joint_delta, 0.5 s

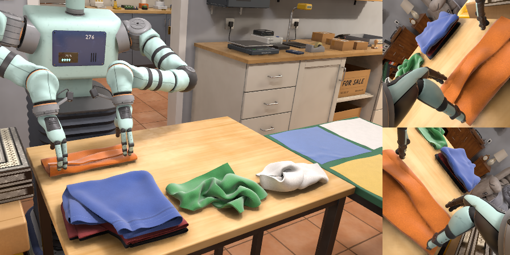R joints 101 63 -104 112 82 -60 94, 510 -137 848, -23 -2 -97, 97 7 -23, 79, tips 13 -6 104, 18 85 105, 3 85 106. L joints 72 30 -58 101 85 -118 111, 499 53 848, -23 2 -97, -97 6 24, 79, tips 12 7 104, 18 -86 105, 3 -85 105. Torso joints 192. Base. Camera 1452 -301 1311, -79 49 -37, 51 86 6

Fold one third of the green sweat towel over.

R501514496536481490530499t500500500i500500500m500500500 L499506492525509488526499t500500500i500501500m500500500 B500500500
